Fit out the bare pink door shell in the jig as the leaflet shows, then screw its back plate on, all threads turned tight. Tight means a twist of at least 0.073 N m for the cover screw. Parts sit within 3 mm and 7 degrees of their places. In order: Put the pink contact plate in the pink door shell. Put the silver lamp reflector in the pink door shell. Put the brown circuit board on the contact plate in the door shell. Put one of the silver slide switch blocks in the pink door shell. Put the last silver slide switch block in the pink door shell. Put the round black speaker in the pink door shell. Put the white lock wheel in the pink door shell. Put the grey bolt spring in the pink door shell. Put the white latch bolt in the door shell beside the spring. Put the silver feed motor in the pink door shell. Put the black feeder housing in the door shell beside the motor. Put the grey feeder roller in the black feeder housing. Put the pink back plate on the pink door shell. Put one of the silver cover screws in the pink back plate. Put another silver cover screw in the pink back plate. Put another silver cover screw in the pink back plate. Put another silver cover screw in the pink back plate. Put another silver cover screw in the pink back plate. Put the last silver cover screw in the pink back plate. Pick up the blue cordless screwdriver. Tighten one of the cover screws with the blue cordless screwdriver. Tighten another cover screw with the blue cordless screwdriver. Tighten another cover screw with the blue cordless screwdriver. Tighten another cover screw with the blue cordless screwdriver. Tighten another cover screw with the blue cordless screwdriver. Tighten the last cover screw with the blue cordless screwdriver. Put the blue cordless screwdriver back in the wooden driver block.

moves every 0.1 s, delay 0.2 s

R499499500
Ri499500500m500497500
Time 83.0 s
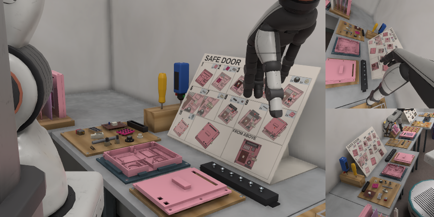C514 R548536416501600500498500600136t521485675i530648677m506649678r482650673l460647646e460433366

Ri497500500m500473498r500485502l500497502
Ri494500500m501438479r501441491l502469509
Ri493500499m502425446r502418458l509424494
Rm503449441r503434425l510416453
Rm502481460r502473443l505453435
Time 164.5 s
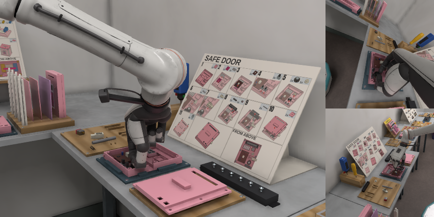C514 R483587450496600499477500597000t524552655i526581657m509562596r486559585l469557577e405484399

Rt500501500i500499500
Rt500499500i500501500
Rt500498500i500502500
Rt500497500i500503500
hold
Rt500497500
hold
Rt500497501
hold
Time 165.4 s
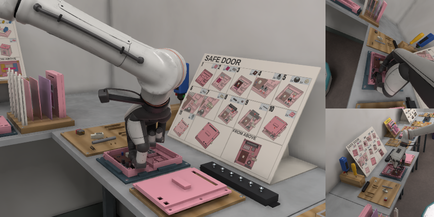C514 R483587450496600499477500597003t524548654i526584657m509562596r486559585l469557577e405484399

hold
R500497500t500499501
R500494500
R499488502t500501500m500500501r500499501l500500501
R499484505500502500500m500500505r500498504l501498503
R499485515500507500500m500500507r500499506l501498505
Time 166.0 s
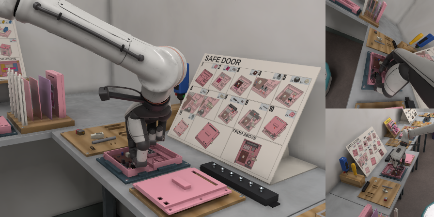C514 R483583451496600499477500597004t524548655i526584657m509562597r486559586l469557578e404484399

R500487527500512499500m500500506r500499506l501499505
R500491540500518499500r500500503
R499495550500522499500m500500502r500500502l500500502
R499499555500524498500
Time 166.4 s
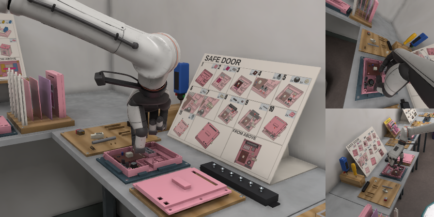C514 R483579462496600499495501600003t524548655i526585657m509562603r486557592l470555583e399482400

R500498558501526497500m500500502r500500501
R500498554501525497500
R499499549501522497500
R499500545501520497500
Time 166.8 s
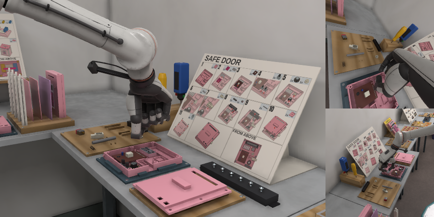C514 R484579488497600499535502594003t524548655i526585657m509562606r486557593l469555584e395481406

R500501542501518497500
R500500534501515497500
R499501522501510497500
R499500511
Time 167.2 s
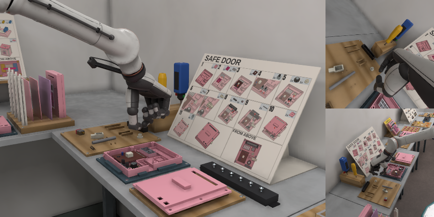C514 R484579503498600499556502583003t524548655i526585657m509562606r486557593l469555584e394483412

R499500504501501499500
hold
hold
hold
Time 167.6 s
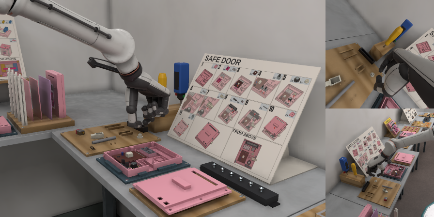C514 R484580507499600500559500581003t524548655i526585657m509562606r486557593l469555584e394483414

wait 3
R499501500
R498504502
R497508504
R496511505
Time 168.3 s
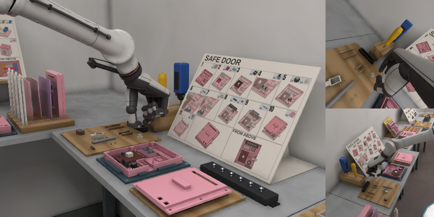C514 R484580507500600500559500581003t524548655i526585657m509562606r486557593l469555584e394483414

R496512504
R497512503
R498508502
R499504500
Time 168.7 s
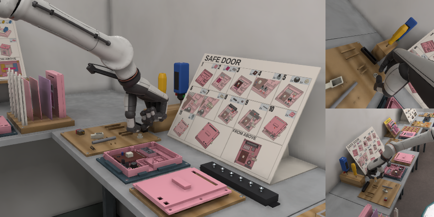C514 R483586509500600500559500581003t524548655i526585657m509562606r486557593l469555584e395484416

hold
hold
R499499500
hold
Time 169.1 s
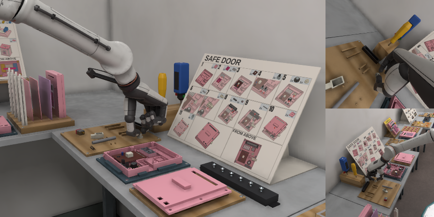C514 R483587509500600500559500581003t524548655i526585657m509562606r486557593l469555584e396484416

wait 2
Rt500505500i500495500
hold
Rt500504500i500494500
Rt500503500i501494500
Rt500503500i501494500
Rt500501498i500498498m499500499l501500500
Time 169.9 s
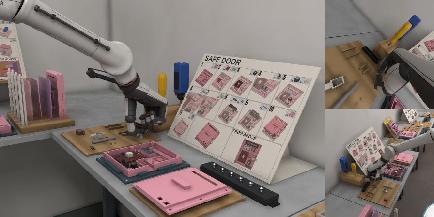C514 R483587510500600500559500581000t524553655i526579657m509562606r486557593l469555584e396484416

Rt500503497i500497497m500500496r500500496l501501497
Ri500498497m500499495l501501496
R500498499t501505498i501496498m500500495r500500496
R500496499m500500495r500500496l500501497
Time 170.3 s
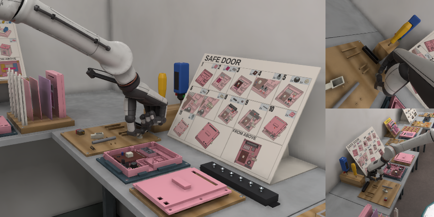C514 R483587509500600500559500581000t524552655i526578657m509562602r486558590l470556581e396484416

R499492500t500504499m500500496r500501496l500501497
R499489500i500496499m500501497
R499485499m500501499
R500483497
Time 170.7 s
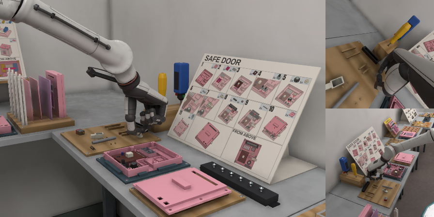C514 R483585510500600500559500581000t524553655i526578657m509562597r486558586l470557578e395484416

R502483491500502500500
R504486481500504500500
R506489469500506500500
R508494457500508500500
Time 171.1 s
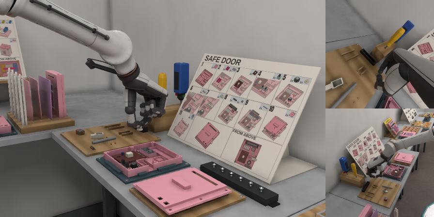C514 R483579507500600500561500579000t524553655i526578658m509562596r486558586l470557577e392482412

R511497448500510500500
R512499442499511500500
R512501442499511500500
R512502442499511500500t501504498i501496497
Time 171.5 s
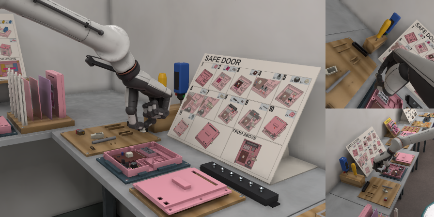C514 R487577487500600501571499571000t524553655i526578658m509562596r486558586l470557577e386479403

R511504448498510500500i501495497m500500499
R509507459498508500500r499501499l500500499
R506509472498505500500r499501498
R503510483499503500500m500500499
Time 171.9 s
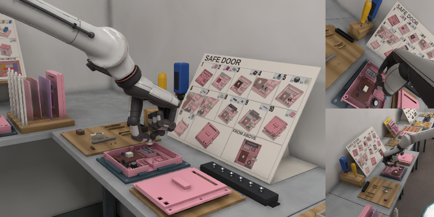C514 R493579462500600501582499558000t525553655i526578658m509562595r486558585l469557577e382477397

R501509491i501496498
R500507497t501503498r500500501
R500504500499500500500t500503499m500500501l501500501
hold
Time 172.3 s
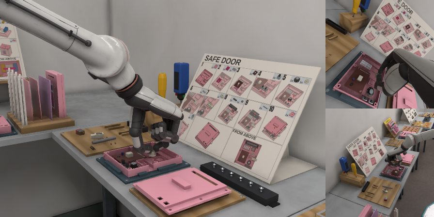C514 R494582457500600501583499555000t525553655i526578658m509562595r486559584l469557577e382477397

Rm500500502r500500501
hold
hold
hold
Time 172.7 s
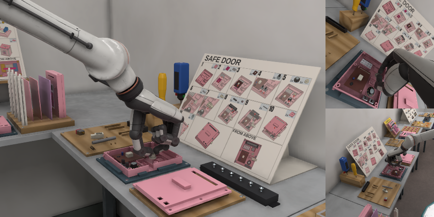C514 R494583457500600500583500555000t524552655i526578658m509562596r486559586l469557577e383477397

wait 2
R500499499
hold
R501500498501500500500
hold
R500501499
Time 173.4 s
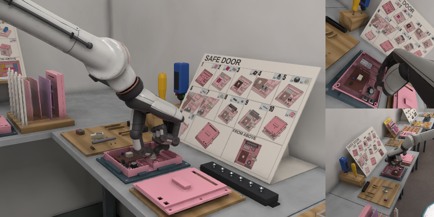C514 R494583456500600501583499555000t524552655i526578658m509562597r486559586l469557577e383477397

R499501500
R499502500
hold
R499502500
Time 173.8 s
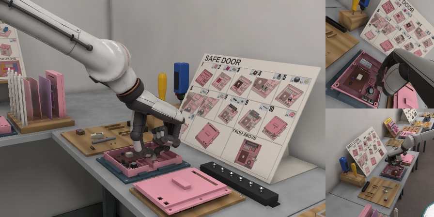C514 R494584456500600501583499555000t524552655i526578658m509562597r486559586l469557577e383477397

R499502500
R500503500t501504498i500497498
R500502500
R499503500
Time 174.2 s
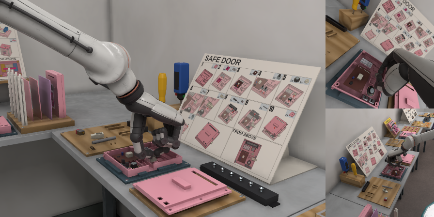C514 R494585456500600501583499555000t524552655i526578657m509562597r486559586l469557577e383477397

R499503500
R499503500
R499502500
R499502500
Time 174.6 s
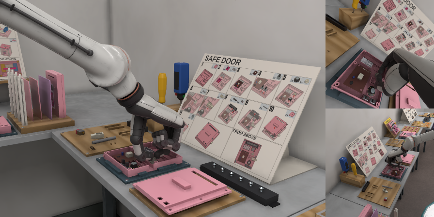C514 R494587457500600501583499555000t525553655i526578657m509562597r486559586l469557577e384477397

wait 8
Rt500502499i500498499
R500499500t500501500i500499500
Rt500499500i500501500
Rt500498500i500502500
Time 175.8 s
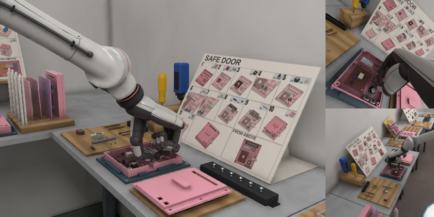C514 R494587457500600501583499555000t525553655i526578657m509562597r486559586l469557577e384477397

Rt500497500i500503500
Ri499504500m500500503r500500503l500500502
Rt500500499m500498505r500498504
Rm500498505r500498505l500500502
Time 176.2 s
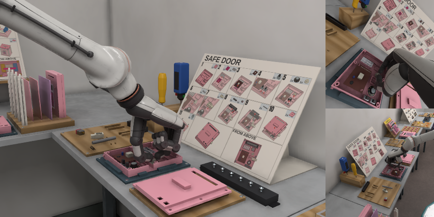C514 R494587457500600501583499555001t525550655i526581657m509562598r486559587l469557578e384477397

Rm499500503r500499504l500500502
Ri500500499m499501503r500500503l500500502
Rr500500502l500500502
Rm500501503l501500502
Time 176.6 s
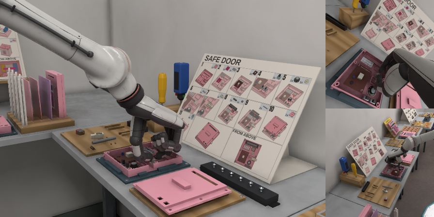C514 R494587457500600501583499555000t525551654i525583657m509561604r486557593l469557582e384477397

Rr500500501
R499499499t500495500i500504500l501499501
R499496499t500493500i499507500
R499491500l500499501
R498486501500502500500t500497500
R494485503500505500500
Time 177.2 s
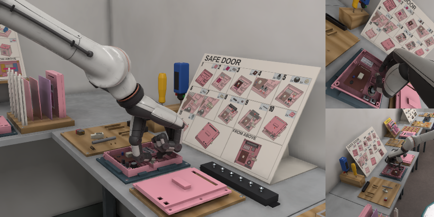C514 R494586456500600501583499555009t525545654i525589657m509562606r486557594l470556583e383477397

R488486506500509500500
R484489508500513500500
R483493509499515500500
R483497510499515500500
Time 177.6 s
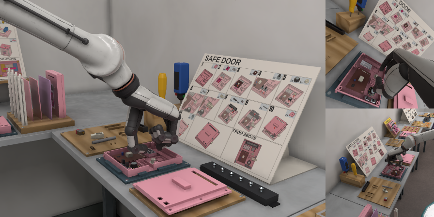C514 R491580458500600502589499546012t525543654i525590657m509562606r486557594l469556584e377476395

R483499509499514501500
R482499510499515501500
R478500511499519500500
R475501513499522500500
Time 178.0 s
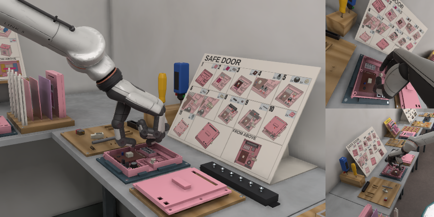C514 R484579462500600502597500525012t525543654i525590657m509562606r486557594l469556584e373476395

R473501515499524500500
R469501517499528501500
R464501519498531501500
R464501519498531502500
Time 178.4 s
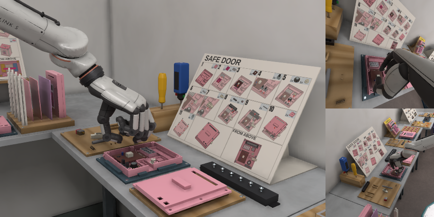C514 R471579469501600502599499483012t525543654i525590657m509562606r486557594l469556584e373476397

R464502519499532502500
R464503519499532502500
R465504518499529503500
R470504515499525503500
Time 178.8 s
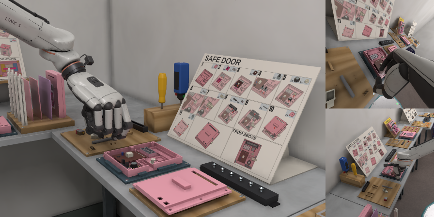C514 R457579476503600501582499443012t525543654i525590657m509562606r486557594l469556584e377478409

R477504511499519503500
R486505507499512503500
R492504504500506503500
R496502501500502502500
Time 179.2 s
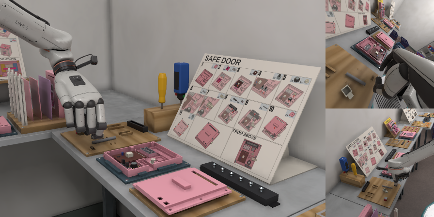C514 R446580482502600500559499419012t525543654i525590657m509562606r486557594l469556584e380481419

hold
hold
hold
hold
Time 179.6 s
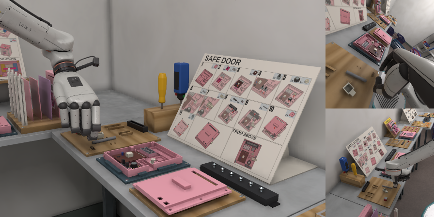C514 R445581483500600500556500417012t525543654i525590657m509562606r486557594l469556584e380482420

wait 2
R501502500
R503505501
R506508501
R507511502500501500500
R506513501
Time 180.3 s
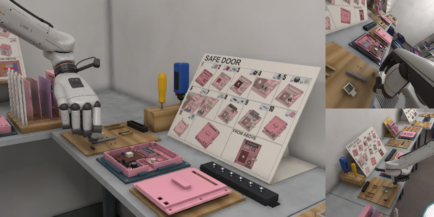C514 R446583484500600500556500417012t525543654i525590657m509562606r486557594l469556584e381482422

R505512501
R503508500501500500500
R501504500
R500501499
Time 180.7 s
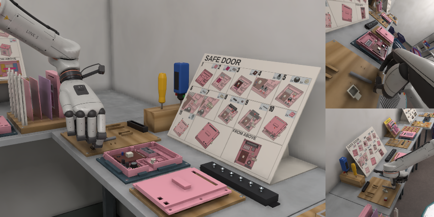C514 R449588484500600500555500417012t525543654i525590657m509562606r486557594l469556584e383484425

hold
hold
hold
Rt500507500i501494500
Ri501489500
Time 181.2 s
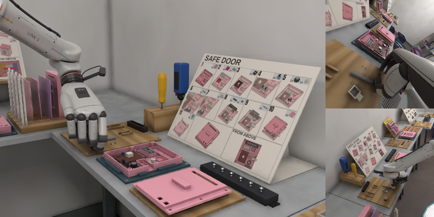C514 R449589484500600500555500417012t525543654i525590657m509562606r486557594l469556584e383484424

Ri501495500
Rt500498500i500499499
Rt500501499i500498498m500500498r500501498l501500499
Rm500499495r500500496l501500497
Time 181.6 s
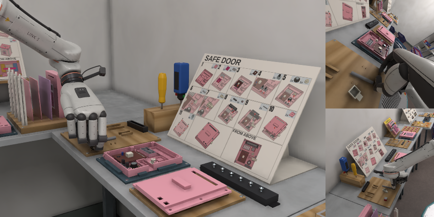C514 R449589484500600500555500417005t524547655i526585657m509562606r486557594l469556584e383484424

R499499499t500502499i500497499r500500496l501501496
R499497499m500500495r500500496l500501496
R500493500r500501497
R500489500m500501497r500501497
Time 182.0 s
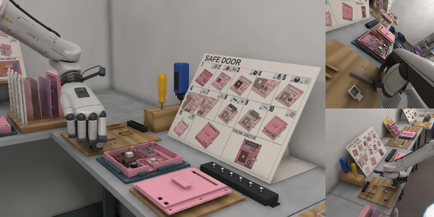C514 R449588484500600500555500417005t524547655i525584657m509561600r486557589l470557580e383484424

R500487499
R501484498
R505484495
R512486490
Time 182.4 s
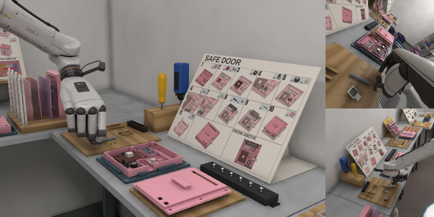C514 R449583484500600500555500417005t524547655i525584657m509562597r486558586l469557579e383483422

R521490484
R531494477
R538497470
R543499466
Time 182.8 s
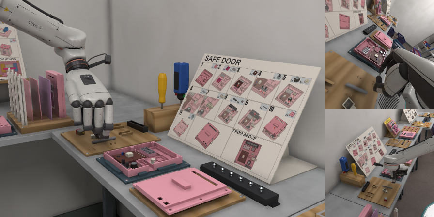C514 R458578477500600500555500417005t524547655i525584657m509562597r486558586l469557579e384482419

R544501466
R542502467
R537504470
R530506477
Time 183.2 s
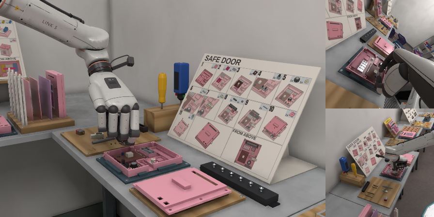C514 R477579463499600500555501417005t524547655i525584657m509562597r486558586l469557579e389482415

R520508485
R510510491
R504509496
R501506499
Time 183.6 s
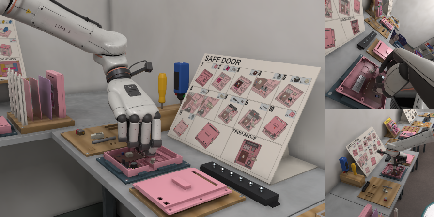C514 R487583455499600500555501417005t524547655i525584657m509562597r486558586l469557579e393483414

R500503500
R499501500
hold
hold
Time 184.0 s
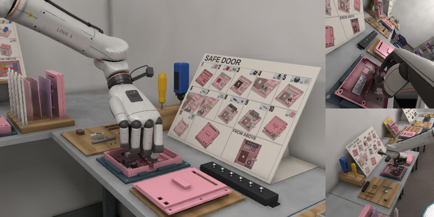C514 R487585455500600500555500417005t524547655i525584657m509562597r486558586l469557579e393483415

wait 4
R499500500
hold
R500501500
R500501500
R500501500
R499501499
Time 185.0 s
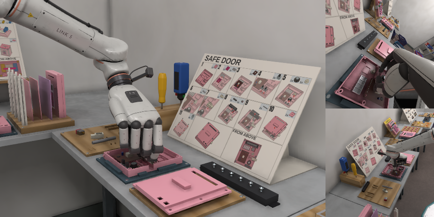C514 R487585455500600500555500417005t524547655i525584657m509562597r486558586l469557579e394483415

R499502499
hold
hold
hold
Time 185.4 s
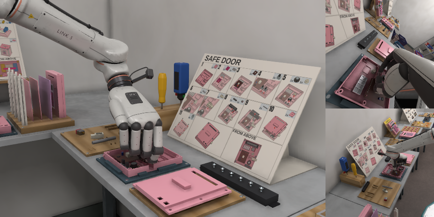C514 R487586455500600500555500417005t524547655i525584657m509562597r486558586l469557579e394483415

Rt500501499i500499499
Rt501500500i500499500
Rt500499500i500501500
Rt500498500i500502500
Ri500503500r500500501
Rt500499500i500503500m500500503r500500503l500500502
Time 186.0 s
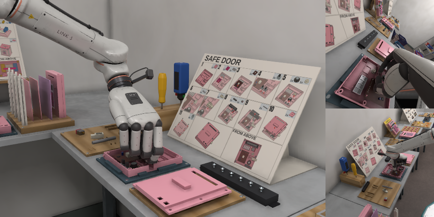C514 R487586455500600500555500417006t525546655i525584657m509562597r486558586l469557579e394483415

Rt500501500m500499505
Rm500499505r500500503l500500502
Rm500500503r500500503l500500502
Rm500500503r500500503l500500502
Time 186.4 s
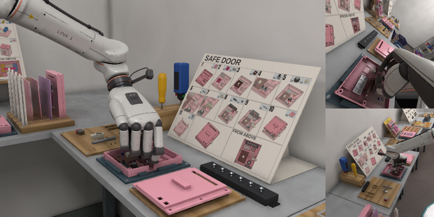C514 R487586455500600500555500417008t524545655i525588657m509562601r486558589l469557580e394483415

Rr499500503l501500502
Rm500500502l501499501
Rl501499501
Rl500499501
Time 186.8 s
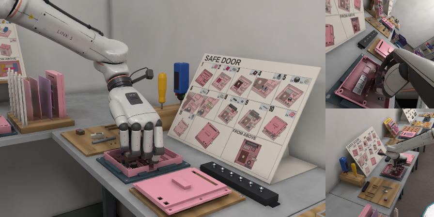C514 R487586455500600500555500417008t525546655i525588657m509561605r485557594l469556584e394483415

hold
R499498500t500494500i499505500
R499495500t499489501i498511500
R499491501t499490501
R498487502500498500500t499495500
R493484507500494500500
R487485515499488499500
